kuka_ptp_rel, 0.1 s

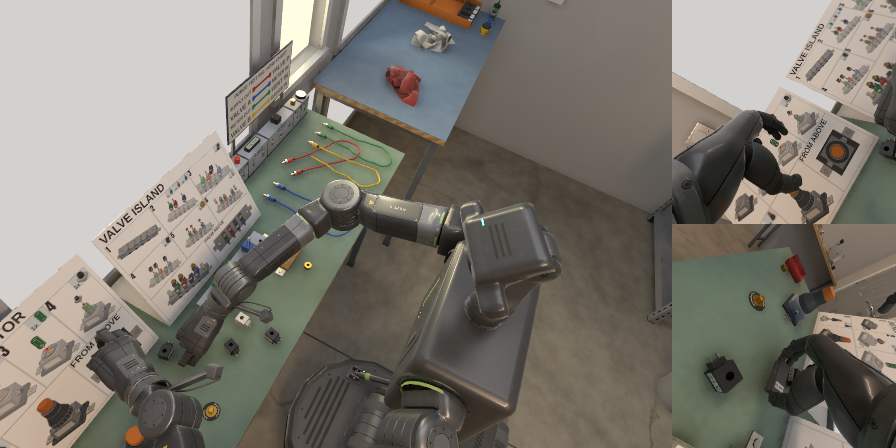R joints 79 -1 -98 68 81 -36 -32, 503 183 37, 34 3 -94, -10 100 0, 47, tips 15 16 125, 24 78 125, 7 78 125, -10 41 57, -21 41 52. L joints 118 73 -124 114 34 -28 48, 554 324 218, 52 9 -85, -79 44 -43, 65, tips 15 -7 124, 23 -87 125, 7 -86 125, -10 -40 66, -22 -39 59. Torso joints 289. Base. Camera 195 440 1065, 14 -59 -79, -88 -44 17

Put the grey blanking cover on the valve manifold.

R: PTP_REL {A1 1.36, A2 1.15, A3 0.63, A4 2.15, A5 -0.77, A6 -0.82, A7 2.98}
R: GRIP(32.5)
R: SET_ring({ring_x -0.4, ring_y 0.7, ring_z -1.0})
R: SET_little({little_x -0.4, little_y 0.9, little_z -1.1})
